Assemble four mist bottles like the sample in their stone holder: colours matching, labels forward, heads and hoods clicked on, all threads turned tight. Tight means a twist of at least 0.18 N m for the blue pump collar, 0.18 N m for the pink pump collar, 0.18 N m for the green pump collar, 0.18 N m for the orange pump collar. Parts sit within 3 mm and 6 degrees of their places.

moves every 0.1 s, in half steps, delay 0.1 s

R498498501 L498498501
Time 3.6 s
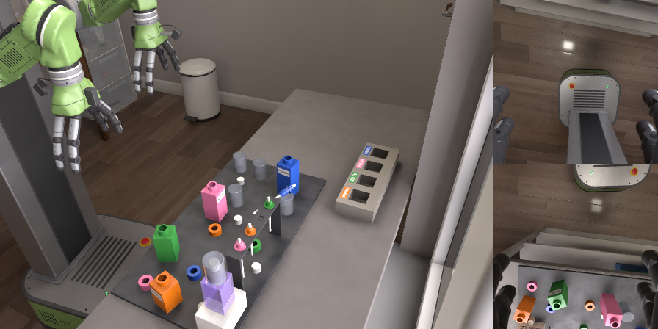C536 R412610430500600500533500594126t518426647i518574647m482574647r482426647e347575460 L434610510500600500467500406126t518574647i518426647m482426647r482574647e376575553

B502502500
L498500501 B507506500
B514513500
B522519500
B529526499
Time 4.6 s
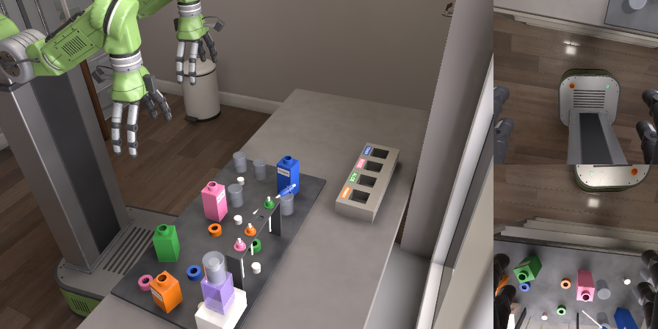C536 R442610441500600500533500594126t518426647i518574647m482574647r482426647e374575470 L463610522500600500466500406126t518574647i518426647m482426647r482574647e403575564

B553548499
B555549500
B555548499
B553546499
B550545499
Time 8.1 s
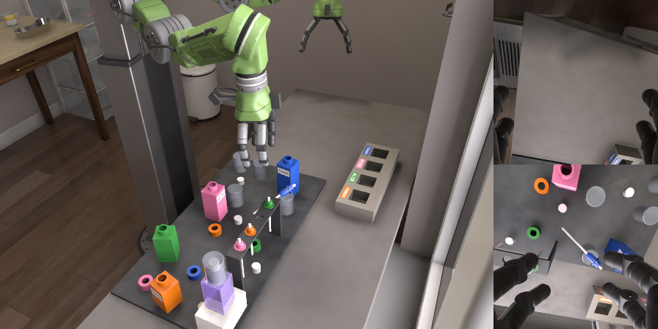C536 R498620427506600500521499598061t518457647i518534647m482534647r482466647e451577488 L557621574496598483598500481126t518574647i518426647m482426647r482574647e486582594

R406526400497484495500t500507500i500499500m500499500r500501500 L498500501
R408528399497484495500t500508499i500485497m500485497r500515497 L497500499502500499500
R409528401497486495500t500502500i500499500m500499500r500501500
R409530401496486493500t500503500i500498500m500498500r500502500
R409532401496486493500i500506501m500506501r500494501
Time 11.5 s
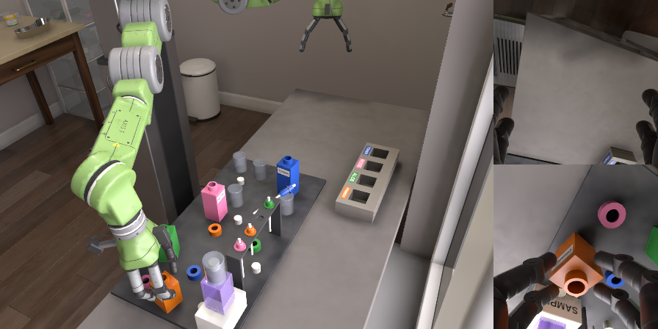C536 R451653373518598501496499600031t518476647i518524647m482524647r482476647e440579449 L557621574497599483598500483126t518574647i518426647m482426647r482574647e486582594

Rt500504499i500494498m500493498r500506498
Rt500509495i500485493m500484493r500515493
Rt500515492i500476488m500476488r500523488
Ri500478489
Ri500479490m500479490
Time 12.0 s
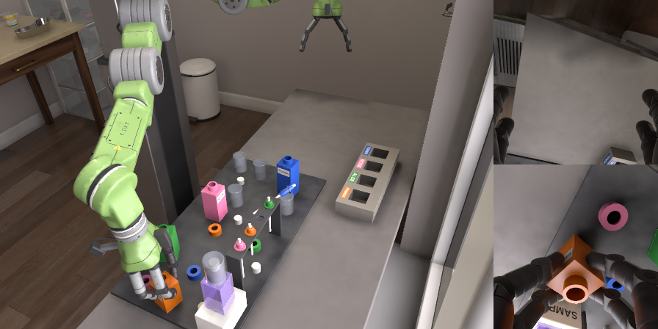C536 R451655373517598501496500600019t519482646i518517646m482517646r482482646e440579449 L557621574497599483598500483126t518574647i518426647m482426647r482574647e486582594

R499496503500500500500
hold
hold
hold
R502472504500502500500
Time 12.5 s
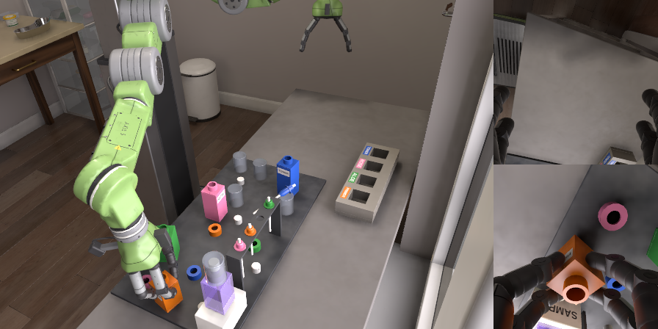C536 R452655373517598501496500600018t519483646i518518646m482517646r482483646e440579449 L557621574497599483598500483126t518574647i518426647m482426647r482574647e486582594

R509444509500506500500e505502513 Le500498500
R529418521500512500500
R552408536500518500500
R573406546499524498500
R584412554501530497500
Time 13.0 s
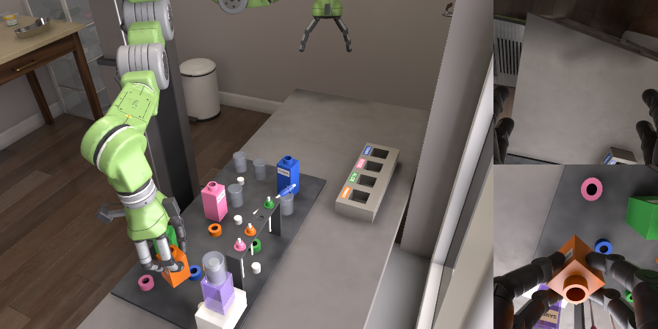C536 R459638378517598498507501600018t519483646i518518646m482517646r482483646e442580455 L557621574497599483598500483126t518574647i518426647m482426647r482574647e486582594

R593420558503532496500
R599428561503536496500
R603440564501538497500
R608450566501540497500
R612462569501540497500
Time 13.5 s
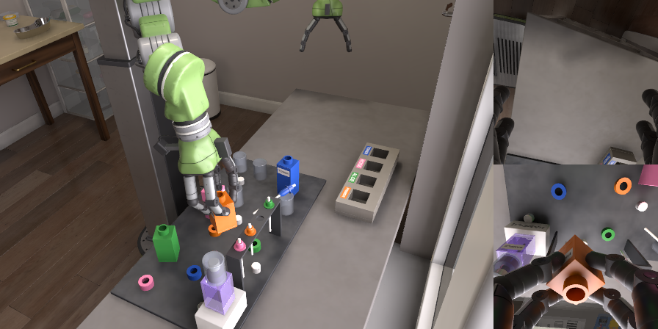C536 R484619393518598492537501593018t519483646i518517646m482517646r482483646e449580467 L557621574497599483598500483126t518574647i518426647m482426647r482574647e486582594

R614470569501542497500
R613484570501542497500
R613494570500542496500
R614506569498542496500
R614516569498542496500
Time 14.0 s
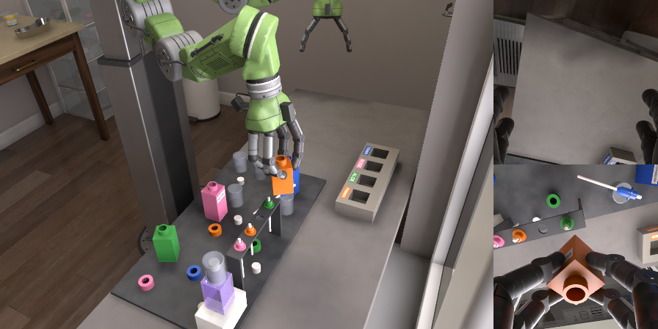C536 R513615410515598485569501573018t519483646i518517646m482517646r482483646e459583475 L557621574497599483598500483126t518574647i518426647m482426647r482574647e486582594

R610528569498540496500
R606538567498538496500
R602550562498534496500
R598562560498532496500
R591572554498528496500
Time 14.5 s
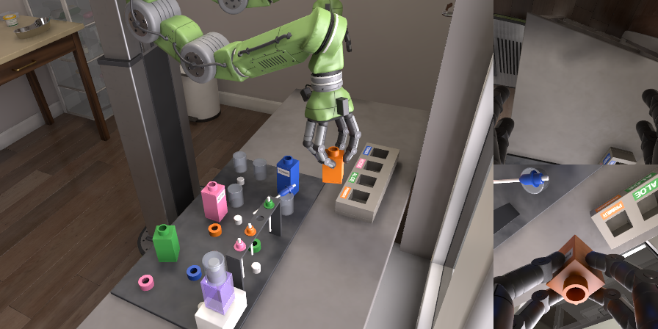C536 R541625427510597479589501545018t519483646i518517646m482517646r482483646e472587480 L557621574497599483598500483126t518574647i518426647m482426647r482574647e486582594

R579576549498524496500
R557572536501518497500
R534562523501512497500i501479491m501480492r501521491e521496505
R514536511500506496500e508496503
Re501498502
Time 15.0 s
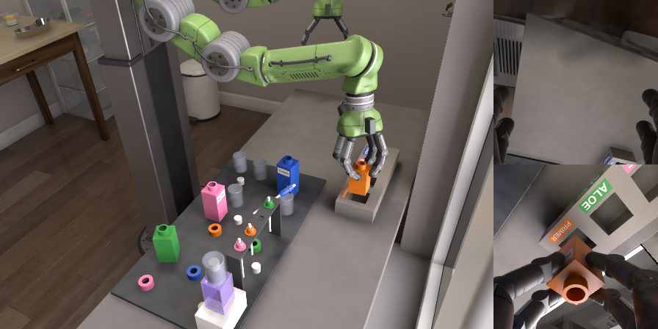C536 R557643437506597477596501529018t519483646i518517646m482517646r482483646e483588483 L557621574497599483598500483126t518574647i518426647m482426647r482574647e486582594

hold
hold
Ri501479491m501480491r501521491
hold
R499500498
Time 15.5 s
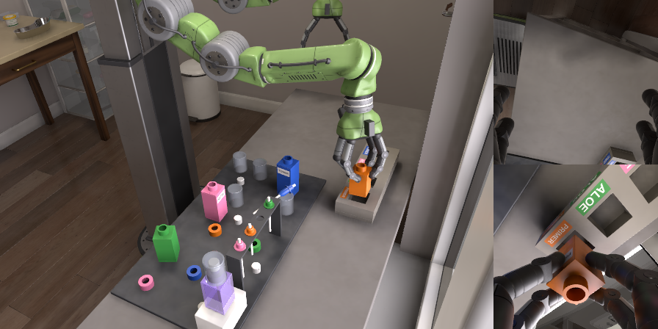C536 R557643437507597477596500529018t519483646i518517646m482517646r482483646e482588483 L557621574497599483598500483126t518574647i518426647m482426647r482574647e486582594

R498500496
hold
Ri501479491m501480491r501521491
Ri501479491m501480491r501521491
Ri501479491m501480492r501521491
R498502501498500501500t499515494i501479491m501480492r501521491
R497510504496498500500i501479491m501480491r501521491
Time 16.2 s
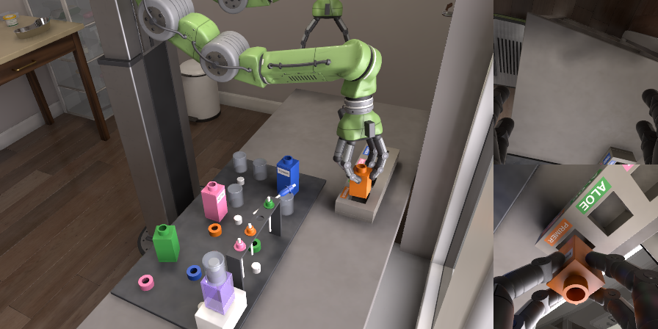C536 R557644436507597477596500529018t519483646i518517646m482517646r482483646e483588483 L557621574497599483598500483126t518574647i518426647m482426647r482574647e486582594

R497514504i501479491m501480491r501521491
R497514504497500499500i501479491m501480491r501521491
R499508503i501479490m501480491r501521491
R498504505i501479490m501480491r501521491
R497502504502500499500i501479490m501480491r501521491
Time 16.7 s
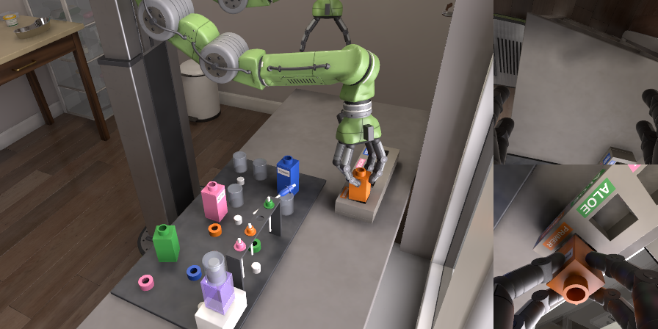C536 R557647437507596474596500529018t519483646i518517646m482517646r482483646e482589484 L557621574497599483598500483126t518574647i518426647m482426647r482574647e486582594

R497504499505500502500i501479490m501480491r501521491
R500512496511500503500i501479490m501480491r501521491
R501518493513500504500i501479491m501480492r501521491
R500520491513500503500i502479491m502480492r502521491
R499520494510500502500i502479490m502480491r502521491
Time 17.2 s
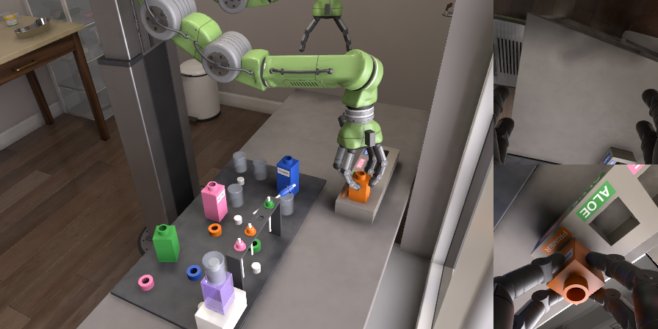C536 R557650436505598480596500529018t519483646i518518646m482517646r482483646e484587482 L557621574497599483598500483126t518574647i518426647m482426647r482574647e486582594

R498518496507500501500i502479490m502479491r502521491
R499512498i502479490m502480491r502521491
R498508501i502479491m502480491r502521491
Ri502479491m502480491r502521491
Ri502479491m502480491r502521491
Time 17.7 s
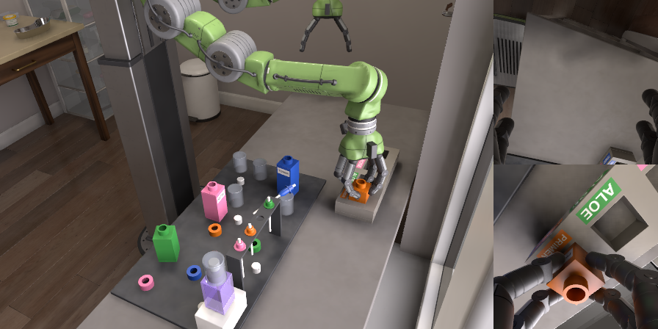C536 R558654435504599486596500529018t519483646i518518646m482517646r482483646e486586479 L557621574497599483598500483126t518574647i518426647m482426647r482574647e486582594

Ri502479491m502480491r502521491
Ri502479491m502480491r502521491
Rt499508497i501489496m501489496r501511496
R498500501500498500500t500501500i500499500m500499500r500501500
Rt500499500i500501500m500501500r500499500
Rt500499500i500501500m500501500r500499500
Rt500498500i500502500m500502500r500499500
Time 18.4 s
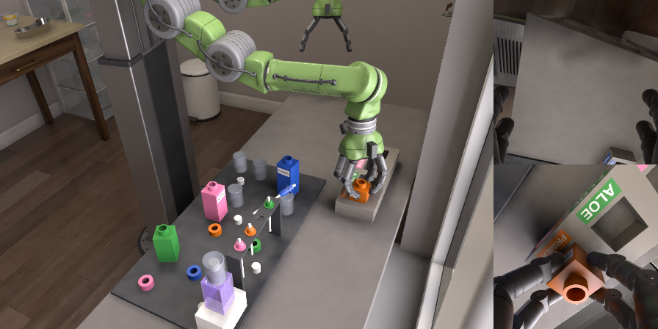C536 R558654435505599486595500530022t519481646i518519646m482519646r482481646e486586479 L557621574497599483598500483126t518574647i518426647m482426647r482574647e486582594

Rt500497500i500502500m500502500r500498500
Rt500492500i500507500m500507500r500493500
Rt500492500i500508500m500508500r500492500
Rt500495500i500505500m500505500
Rt500499500r500498500
hold
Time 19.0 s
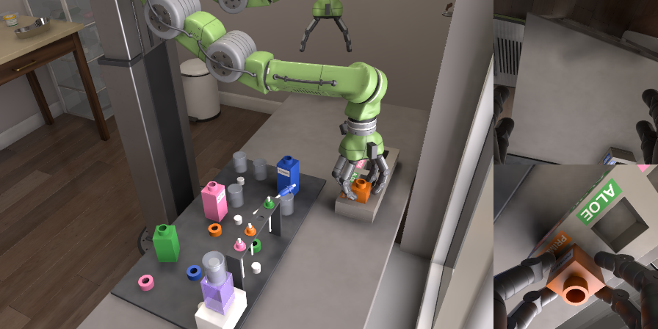C536 R558654435505599486595500530038t519472646i518527646m482527646r482473646e486586479 L557621574497599483598500483126t518574647i518426647m482426647r482574647e486582594

hold
R496472500
R491446496498498501500
R474434484497496499500
R453438470497492499500t500501500i500499500m500499500r500501500
R432444456496490500500t500504499i500494499m500494499r500506499
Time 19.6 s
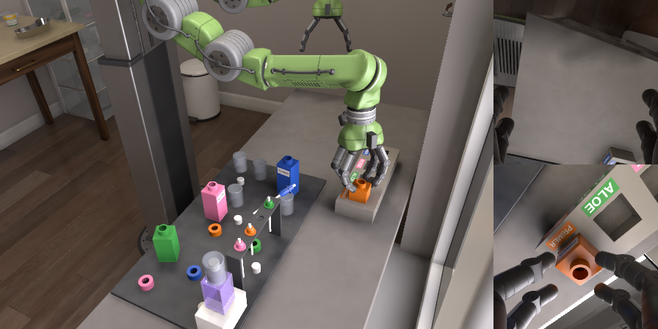C536 R556646434505599485595500531038t519473646i518527646m482527646r482473646e484586479 L557622574497599483598500483126t518574647i518426647m482426647r482574647e486582594

R419448447495488498500t500501500i500499500m500499500r500501500
R412456442493484499500t500502500i500498500m500498500r500502500
R411460440493482499500t500507499i500491498m500491498r500509498
R409462441492482497500t500504501i500497501m500497501r500503501
R408464439492482497500t500503499i500495499m500495499r500505499
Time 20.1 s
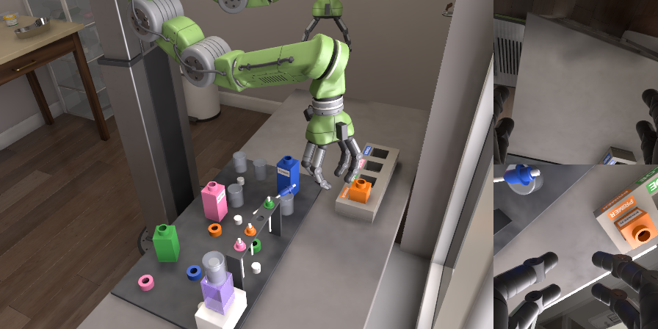C536 R536633420510598481590500543029t519477646i518523646m482523646r482477646e471589479 L557621574497599483598500483126t518574647i518426647m482426647r482574647e486582594

R408466439492482497500t500499501i500502502m500502502r500499502
R407468438492482497500t500503499i500496499m500496499r500504499
R407472438492484497500t500509497i500488496m500488496r500512496
R407474438492484497500t500501500i500498500m500498500r500503500
R413480439494486496500t500497502i500504502m500504502r500496502
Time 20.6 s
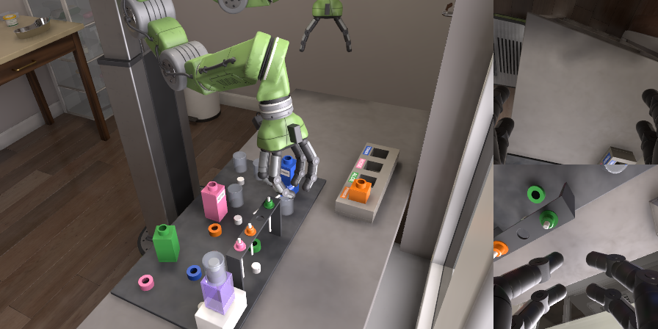C536 R513625404517596476582500557017t519483645i518516645m482516645r482484645e459590477 L557621574497599483598500483126t518574647i518426647m482426647r482574647e486582594

R419490443495488498500
R438506453496492497500r500495501
R460518466497496499500
R480516483
R493506495498500501500
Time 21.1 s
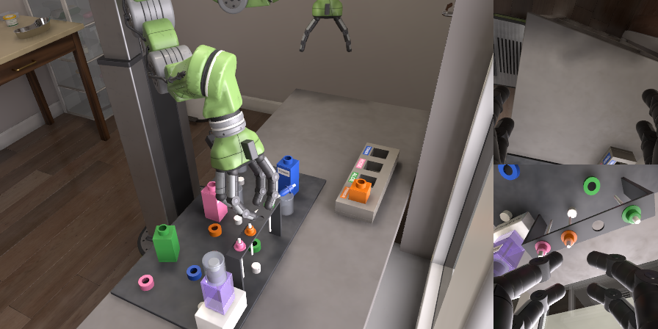C536 R496624390522594475576500565023t519480647i518519647m482519647r482480647e452590473 L557621574497599483598500483126t518574647i518426647m482426647r482574647e486582594

hold
hold
hold
hold
R499498503
